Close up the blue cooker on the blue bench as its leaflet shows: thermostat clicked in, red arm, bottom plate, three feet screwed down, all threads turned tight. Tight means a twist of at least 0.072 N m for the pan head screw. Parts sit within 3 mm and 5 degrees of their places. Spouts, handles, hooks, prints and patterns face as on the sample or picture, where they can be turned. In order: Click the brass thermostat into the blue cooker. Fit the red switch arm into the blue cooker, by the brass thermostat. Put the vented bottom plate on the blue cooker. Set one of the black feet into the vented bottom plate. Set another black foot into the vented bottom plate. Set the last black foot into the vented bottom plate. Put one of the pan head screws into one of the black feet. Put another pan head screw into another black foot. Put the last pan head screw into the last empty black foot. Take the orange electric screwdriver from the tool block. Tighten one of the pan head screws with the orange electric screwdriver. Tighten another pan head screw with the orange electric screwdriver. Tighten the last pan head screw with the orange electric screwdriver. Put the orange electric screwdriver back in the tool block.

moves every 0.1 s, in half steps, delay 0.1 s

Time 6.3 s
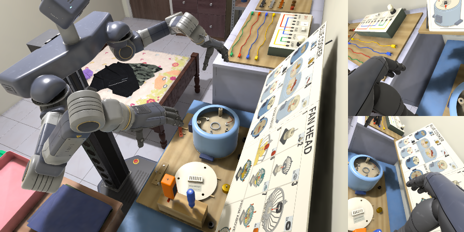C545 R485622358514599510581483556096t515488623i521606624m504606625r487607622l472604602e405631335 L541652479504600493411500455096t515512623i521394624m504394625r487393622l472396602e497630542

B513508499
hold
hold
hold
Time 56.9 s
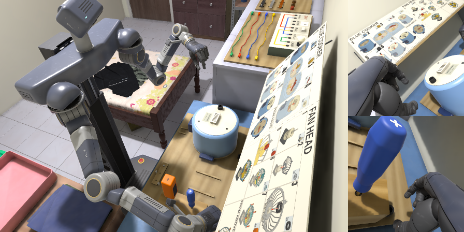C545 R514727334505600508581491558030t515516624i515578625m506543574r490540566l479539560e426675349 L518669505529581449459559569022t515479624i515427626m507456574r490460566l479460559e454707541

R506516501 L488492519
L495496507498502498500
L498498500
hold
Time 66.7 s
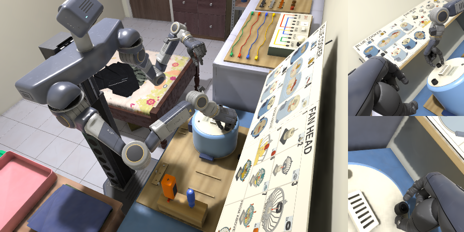C545 R541698425508600504599491508026t515519624i515575625m507544566r490541559l478540554e452666370 L517669507530579446462562569022t515479624i515427626m507456574r490460566l479460559e453707541

Rm500500506r500500504l500500503
Rm500500505r500500504l500500503
Rm500500504l500500502
Rr500500502
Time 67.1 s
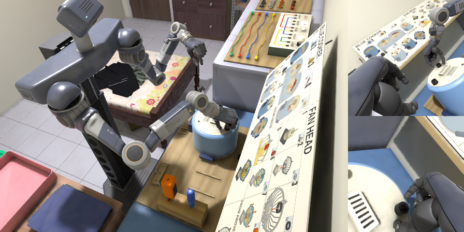C545 R541698425508600504599491508030t515516624i515577625m507544574r490541564l478540558e452666370 L517669507530579446462562569022t515479624i515427626m507456574r490460566l479460559e453707541

hold
R496494498r500499501l501500501
R496482498r500499501
R497470494l500499501
R502476476502500500500l500499501
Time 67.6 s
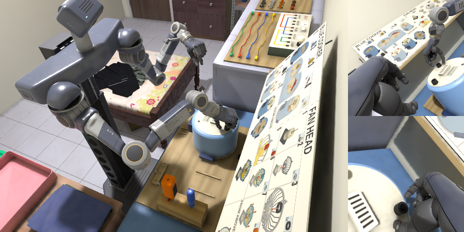C545 R541696425508600504599491508030t515516624i515577625m507544574r490540566l479540559e453664369 L517669507530579446462562569022t515479624i515427626m507456574r490460566l479460559e453707541

R503492453504500502500
R507512429513500505500
R512530418519502504500
R521552432525504506500
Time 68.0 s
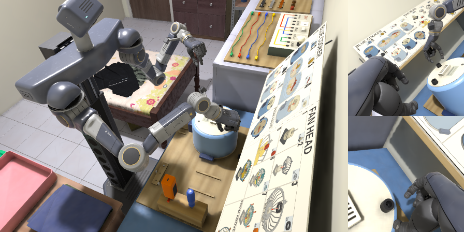C545 R543697412506599512600493507030t515516624i515577625m507544574r490540566l479539560e448668365 L517668507530579446462562569022t515479624i515427626m507456574r490460566l479460559e453707541

R530572457527506507500e493532511
R537584484529510507500e507530527
R538588502531514505500e514532539
R533586511530518503500
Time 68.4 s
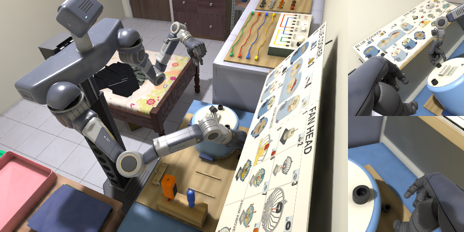C545 R550712407502595531600498501030t515516624i515577625m507544574r490540566l479539560e448675369 L517669507530579446462562569022t515479624i515427626m507456574r490460566l479460559e453707541

R525582512526522501500
R515564511520520500500
R507542507514514499500
R502518504508508497500
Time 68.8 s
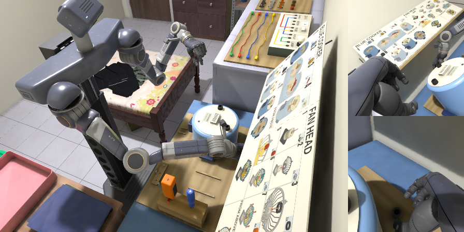C545 R556728410506588547599501487030t515516624i515577625m507544574r490540566l479539560e449681376 L517669507530579446462562569022t515479624i515427626m507456574r490460566l479460559e453707541

R498504500
hold
hold
hold
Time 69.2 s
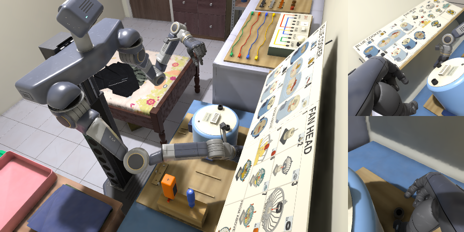C545 R556729411508587549599500484030t515516624i515577625m507544574r490540566l479539560e448682377 L517669507530579446462562569022t515479624i515427626m507456574r490460566l479460559e453707541

hold
R500512502t500505500i500495500
R501526506
R499534508i500495500
R501534506t500503500i500496500
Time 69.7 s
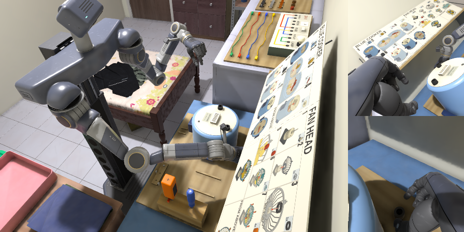C545 R556734412508587549599500484023t515520624i515573625m507544574r490540566l479539560e449683379 L517669507530579446462562569022t515479624i515427626m507456574r490460566l479460559e453707541

R500528504t500503500i500496500
R498520502t500503500i500496500
R496510500t500503500i500496500
Rt500503500i500496500
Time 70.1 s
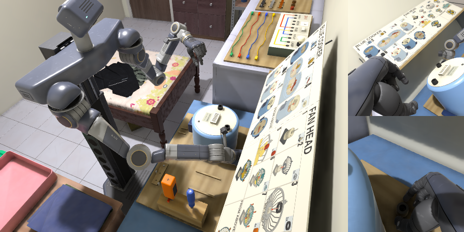C545 R557739413508587549599500484018t515523624i515568625m507544574r490540566l479539560e450684382 L517669507530579446462562569022t515479624i515427626m507456574r490460566l479460559e453707541

Rt500503500i500496500
Rt500503500i500495500
Rt500503500i500495500
Rt499503500i500495500
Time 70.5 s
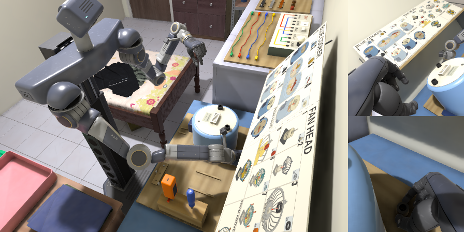C545 R557739412508587549599500484013t515526624i516563626m507544574r490540566l479539560e450684382 L517669507530579446462562569022t515479624i515427626m507456574r490460566l479460559e453707541

Rt500501500i500498499
Rt500506499i501494498m500500498r500500499l500500498
Rt501511497i502490496m500500497r500500497l501500497
Rm500500497
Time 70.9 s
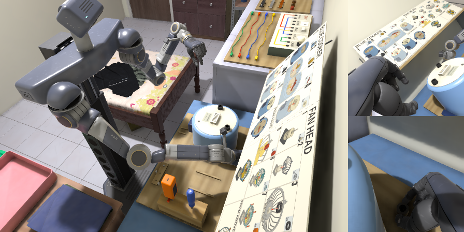C545 R557739412508587549599500484011t515527624i516561625m507544573r490540564l479539558e450684382 L517669507530579446462562569022t515479624i515427626m507456574r490460566l479460559e453707541

R496488498t501512497i501489497m500500497r500500497l501501497
R496468498m500500497r500500497
R495440494500498502500m500500497l500500498
R493416489498496502500m500500497r500500497l500500498e503470466
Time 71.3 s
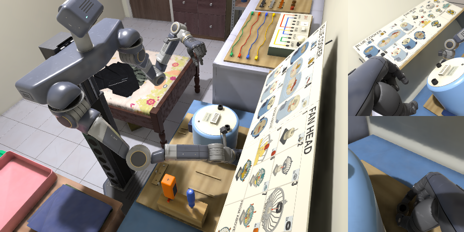C545 R557735412508587549599500484010t515528624i515561625m507544569r491540561l479540555e449683379 L517669507530579446462562569022t515479624i515427626m507456574r490460566l479460559e453707541

R484400483498496500500e497466454
R476396480498496502500m500500497r499501497l500501498
R466398481498496502500
R454400486500496500500m500500497l500501498
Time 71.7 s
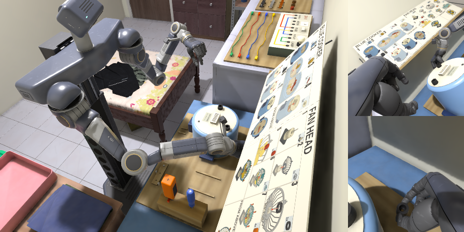C545 R553714408505588547599501487010t515528624i515561625m507544566r490540558l479540553e447676369 L517668507530579446462562569022t515479624i515427626m507456574r490460566l479460559e453707541

R443408498502498500500
R431422517504498500500m500501498r500501499l500501499e468494459
R423440538e469500467
R420460560e476508480
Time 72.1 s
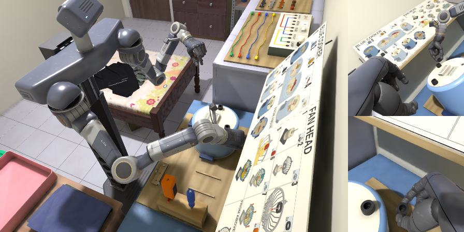C545 R540696410505587548599500488011t515528624i515561625m507545563r490541557l478541551e440675360 L517669507530579446462562569022t515479624i515427626m507456574r490460566l479460559e453707541

R421480574500498500500r500502499e483516494
R424492580500496500500e488518501
R428498580e493518507
R429502577502496502500e495520511
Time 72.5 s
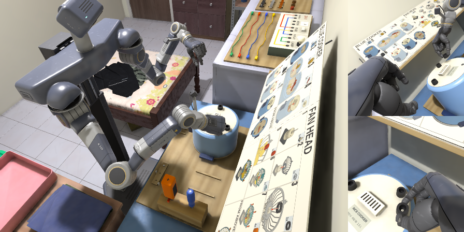C545 R524692426505588548599500489011t515528624i515561625m507545563r490543556l478542551e437679360 L517668507530579446462562569022t515479624i515427626m507456574r490460566l479460559e453707541

R438502565e497518510
R452502545502498500500e497514506
R471502527e498508504
hold
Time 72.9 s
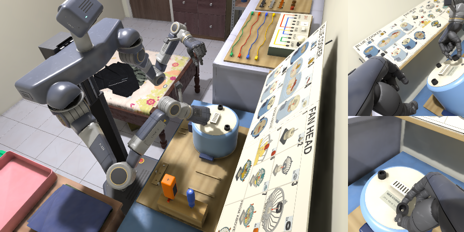C545 R512692439505587549600500491011t515528624i515561625m507545563r490543556l478542551e436682361 L517669507530579446462562569022t515479624i515427626m507456574r490460566l479460559e453707541

R496498500
hold
hold
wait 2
R498500498
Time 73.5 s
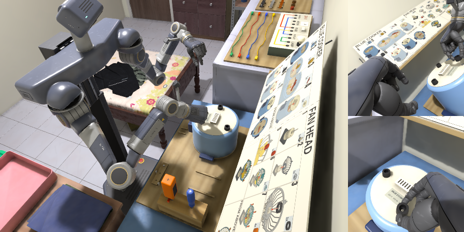C545 R512692439504587549600500491011t515528624i515561625m507545563r490543556l478542551e436682361 L517669507530579446462562569022t515479624i515427626m507456574r490460566l479460559e453707541

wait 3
R496510498502500500500
R496520496
R496522496
R496520498
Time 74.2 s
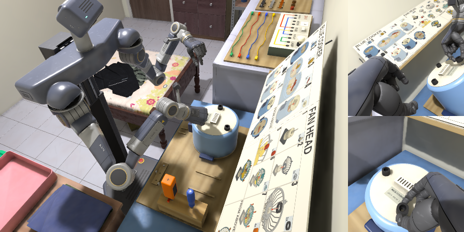C545 R511696439504586550600501491011t515528624i515561625m507545563r490543556l478542551e434685362 L517669507530579446462562569022t515479624i515427626m507456574r490460566l479460559e453707541

R498516500500500498500
R498512500
R498508498
R498502498
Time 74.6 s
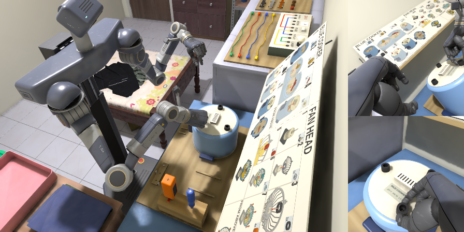C545 R511699439505586550600500491011t515528624i515561625m507545563r490543556l478542551e433687362 L517669507530579446462562569022t515479624i515427626m507456574r490460566l479460559e453707541

hold
hold
Rt501506499i501495499
Rt501500500i500499500
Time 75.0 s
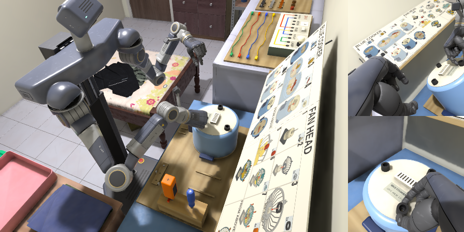C545 R511699439505586550600500491011t515528624i515561625m507545563r490543556l478542551e433687362 L517669507530579446462562569022t515479624i515427626m507456574r490460566l479460559e453707541

Rt500498500i500501500
Rt500497500i500502500
Rt500497500i500504500
Rt500494500i500509500m500500502r500499502l500499501
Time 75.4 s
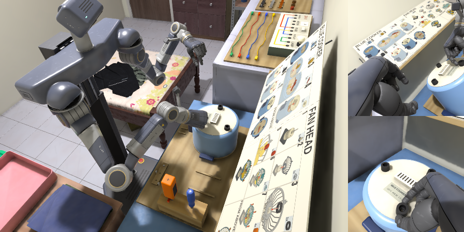C545 R511699439505586550600500491016t515524624i515564626m507545563r490543556l478542551e433687362 L517669507530579446462562569022t515479624i515427626m507456574r490460566l479460559e453707541

Rt500496500m500498507r500497503l500499504
Rt500499500m499500506r500499505l500499503
Rm499500506r500499503l501499505
Rm500499505r500500502l500500503
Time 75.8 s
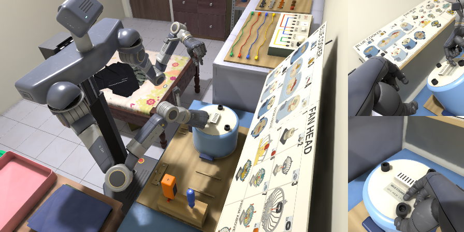C545 R511699439505586550600500491022t515521624i515572626m506545570r490541561l478540555e433687362 L517669507530579446462562569022t515479624i515427626m507456574r490460566l479460559e453707541

Rm500499504r500500502l500500503
R496496498r500500502
R496492498m500500501r500500502
R498484498r500500502l501500501
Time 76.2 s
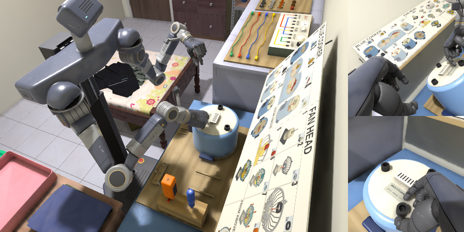C545 R511698438505586550600500491021t515522624i515572626m506543574r490541563l478540558e433686362 L517669507530579446462562569022t515479624i515427626m507456574r490460566l479460559e453707541

R498474500r500500502
R498462500r500500502e518474494
R498456500l500499501
R496458500r500499501
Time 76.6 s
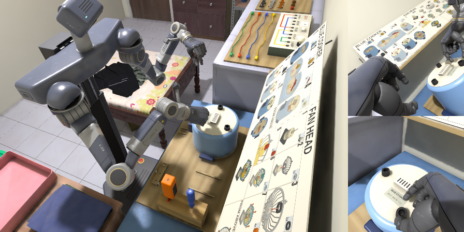C545 R512691439505586550600500491021t515522624i515572626m506543574r490541565l479540559e436682361 L517668507530579446462562569022t515479624i515427626m507456574r490460566l479460559e453707541

R496470498
hold
R498496498
hold
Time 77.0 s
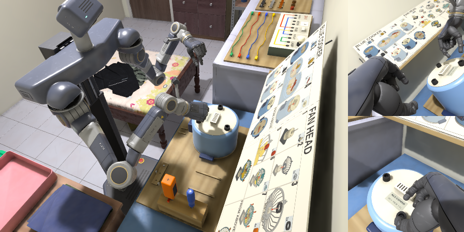C545 R511687439505586550600500491021t515522624i515572626m506543574r490540566l478539560e437680361 L517669507530579446462562569022t515479624i515427626m507456574r490460566l479460559e453707541

hold
Rt500499500i500502500
Rt500492501i499510501
Rt500480502i499522501
Rt500472500i500527499
Rt500475497i501522496
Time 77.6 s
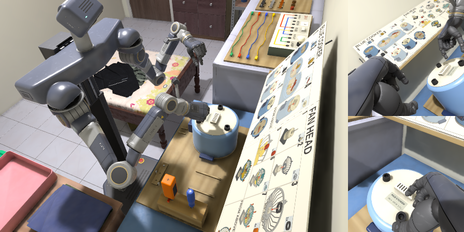C545 R511687439505586550600500491052t515502626i515594627m506543574r490540566l478539560e437680361 L517669507530579446462562569022t515479624i515427626m507456574r490460566l479460559e453707541

hold
hold
Ri500501500
hold
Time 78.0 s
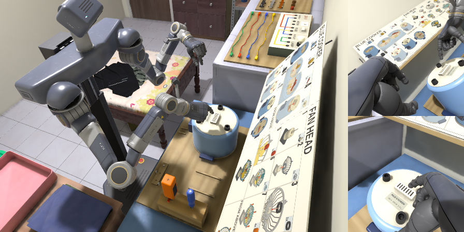C545 R511687439505586550600500491072t515488623i515606623m506543574r490540566l478539560e437680361 L517669507530579446462562569022t515479624i515427626m507456574r490460566l479460559e453707541

hold
hold
R481500488496496500500t500514502i500492502
R461502476490490501500t500517500i500489502
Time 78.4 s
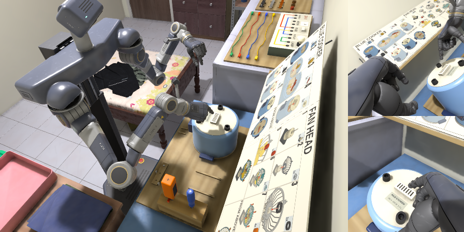C545 R510688438504587549600500492068t515491624i515603624m506543574r490540566l478539560e437680360 L517669507530579446462562569022t515479624i515427626m507456574r490460566l479460559e453707541

R440508460484484500500t500515497i500488501e460500466
R424520447480480500500t500511490i500489494e444502459
R420532444476476500500t501511484i500490490e436506460
R420542446472470499500t501510486i501488483e430508465
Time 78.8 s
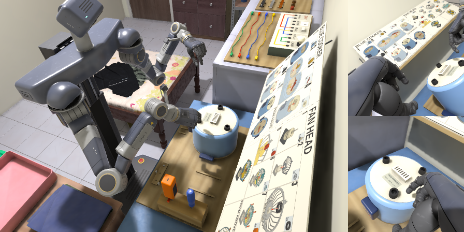C545 R495692427498593536600500506038t516511615i516585620m506543574r490540566l478539560e425681352 L517668507530579446462562569022t515479624i515427626m507456574r490460566l479460559e453707541

R423552449467466495500t501512492i501489488e427508469
R427558451465464493500t501511497i501490493e423506474
R429562455463464490500t501511499i501491498e417508478
R431568457465464487500i501488500e410508483
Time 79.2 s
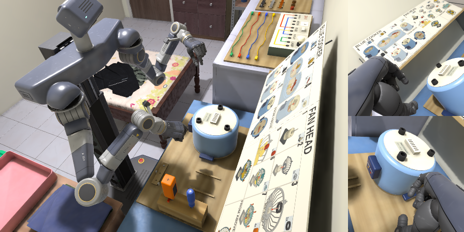C545 R479705415498600510595499532017t517525606i517571608m506543574r490540566l478539560e407683346 L517668507530579446462562569022t515479624i515427626m507456574r490460566l479460559e453707541

R436578460467466487500t500504500i501490500e400510490
R444584465471470487500t500503500i500495500e399506498
R455590476479476488500t500498500i500499499
R468590483485482491500t500498499i501496498m500500499r500501499l501500499
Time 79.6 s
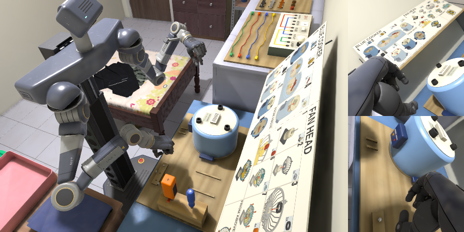C545 R467726406509599488584500554010t517529606i518563607m506543574r490540566l478539560e386685346 L517668507530579446462562569022t515479624i515427626m507456574r490460566l479460559e453707541

R481574492491490495500t500502500i500498500m500500501r500501500l501500500
R490552497496496498500m500500501r500500501
R496526500t500504501r500500501
Rt500501499i500498499m500500499
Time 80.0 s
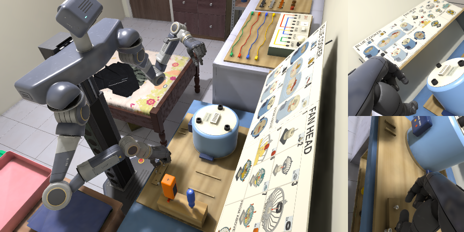C545 R466736405510598485582500557006t517531606i518561608m506543574r490540566l479539560e379686348 L517668507530579446462562569022t515479624i515427626m507456574r490460566l479460559e453707541

Rt500501500i500501500m500501500
Rt500501499i500498499
R498500500498500498500t500501501i500501501m500500501
R498506500489500493500
R498512502480500486500
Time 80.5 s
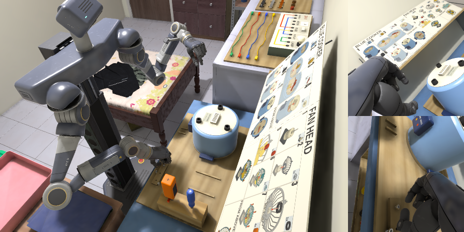C545 R466736405511598483582500557004t517533606i518561608m507544575r490540566l479539560e379688349 L517668507530579446462562569022t515479624i515427626m507456574r490460566l479460559e453707541

R498514502476500482500
R500516502474500481500
R500516504474500482500
R500514502479500486500
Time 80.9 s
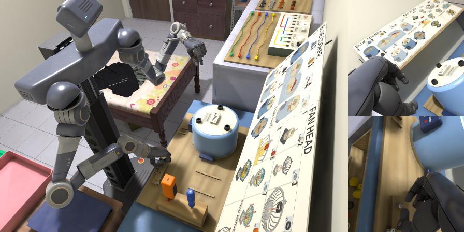C545 R466739405525590464582500557005t517533607i518561608m507543575r490540566l479539560e376694355 L517668507530579446462562569022t515479624i515427626m507456574r490460566l479460559e453707541

R500510500487500491500
R498508500
hold
hold
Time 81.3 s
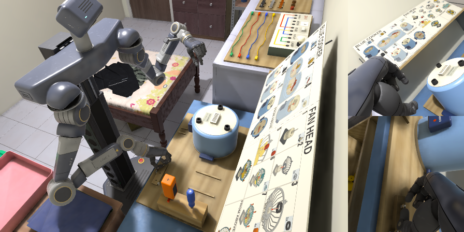C545 R467741405528587459582500557005t517533607i518561608m507543575r490540566l479539560e375696357 L517668507530579446462562569022t515479624i515427626m507456574r490460566l479460559e453707541

hold
Rt500504500i500495500
hold
Ri500494500
Rt500502500i501494500
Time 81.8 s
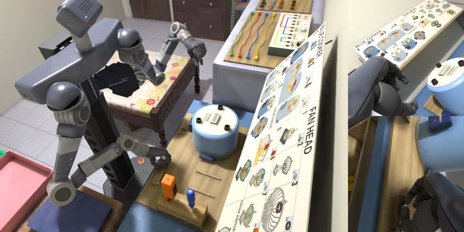C545 R467741405528587459582500557000t517536607i518557609m507543575r490540566l479539560e375695357 L517668507530579446462562569022t515479624i515427626m507456574r490460566l479460559e453707541

Rt500498499i500499499
Rt501501497i501498497m500500498r500500498l500500498
Rt501502497i501498497m500500497r500500497l500500497
Rt501504498i501496498m500500497
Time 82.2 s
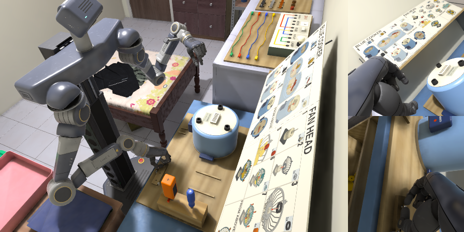C545 R467741405528587459582500557000t518535605i519555607m507543573r490540564l479539558e375695357 L517668507530579446462562569022t515479624i515427626m507456574r490460566l479460559e453707541

Ri500496499m500500497r500500497l501500497
Rt500503499m500500497r500500497
Rm500500497l500500498
R498490500m500500497r500500497l500501498
